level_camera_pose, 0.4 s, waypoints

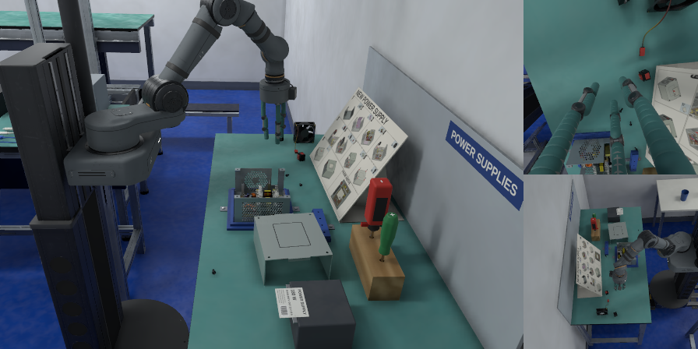R 64 593 1357, 5 100 3, 72 -6 69, 47. Base. Camera 688, 1 48 88, 100 -3 0
R516648589505600503572494569047 B500500500

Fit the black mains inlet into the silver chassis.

R520652616507600506524493597047
